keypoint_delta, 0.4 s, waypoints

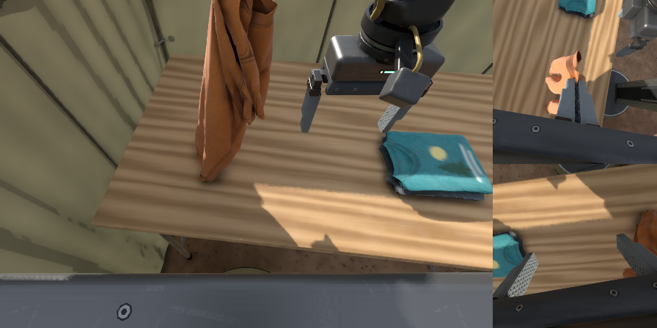R 150 264 237, 0 100 0, -100 0 0, 110. L -26 116 377, 53 84 -6, -11 0 -99, 3. Base. Head 0 58. Camera 1349, 0 85 53, 100 0 0

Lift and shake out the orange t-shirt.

R500500500 L494451519535474502534474493 B500500500 E499500
